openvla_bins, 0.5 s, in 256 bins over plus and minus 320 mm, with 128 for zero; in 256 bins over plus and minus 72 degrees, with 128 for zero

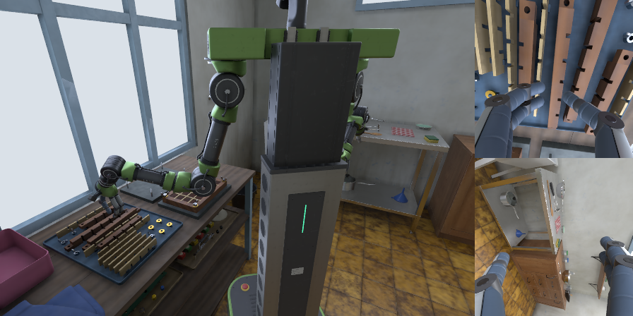R 729 -169 1402, 61 -5 79, 17 -97 -19, 126, tips 0 -75 146, 12 74 147, -12 74 147. L -535 231 1038, 1 92 40, -92 -15 36, 26, tips 0 22 146, 12 -21 146, -12 -21 146. Base. Camera 721, -1 -92 -40

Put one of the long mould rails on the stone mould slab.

128 128 128 128 128 128 255 128 128 128 128 128 128 128 128 128 125 135 132 128 129 128 53 128 128 128 128 128 128 128 128 128 128 128 128
